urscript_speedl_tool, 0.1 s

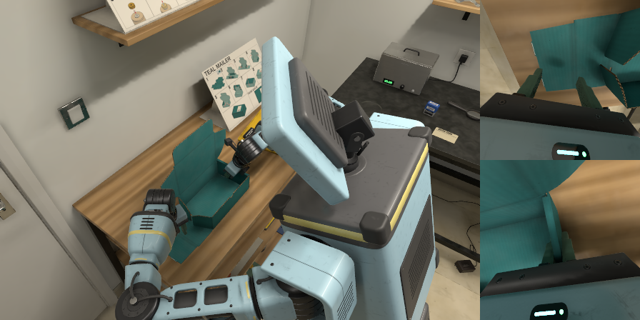R -38 973 873, -38 89 27, 57 -1 82, 9. L -213 948 567, 3 100 4, 82 -5 58, 67. Base. Camera 1802, 1 72 70, 100 -1 0

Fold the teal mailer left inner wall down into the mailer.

speedl(in_tool([0.000, 0.000, 0.000, 0.00, 0.00, 0.00]), a=5) # right
rq_move(244) # right
speedl(in_tool([-0.006, -0.048, 0.038, -0.04, 0.02, -0.69]), a=5) # left
rq_move(100) # left
set_base([0.000, 0.000, 0.00])
